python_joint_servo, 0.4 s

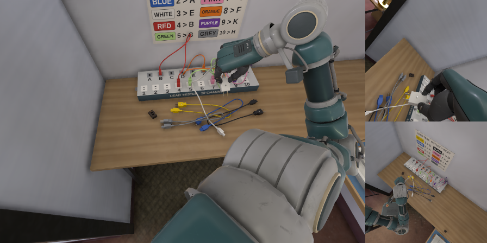R joints -31 47 73 132 94 -99 -45, 280 -409 335, 23 -21 -95, 69 72 1, 5, tips 16 32 124, 18 58 125, 6 45 63, -10 43 56, -22 42 50. Torso joints 786. Base. Head -45 57. Camera 99 -55 693, 38 -38 -84, -71 -71 0
arm.servo_j([-0.537, 0.816, 1.282, 2.295, 1.641, -1.719, -0.786])
arm.gripper.move(0.005)
arm.move_thumb(0.016, 0.032, 0.124)
arm.move_index(0.018, 0.058, 0.125)
arm.move_middle(0.006, 0.045, 0.063)
arm.move_ring(-0.010, 0.043, 0.056)
arm.move_little(-0.022, 0.042, 0.050)
torso.move(0.786)
base.move(0.000, 0.000, 0.000)
head.move(-0.783, 1.001)

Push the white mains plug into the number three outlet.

arm.servo_j([-0.418, 1.070, 1.459, 2.244, 1.734, -1.784, -0.742])
arm.gripper.move(0.000)
arm.move_thumb(0.020, 0.058, 0.114)
arm.move_index(0.020, 0.033, 0.113)
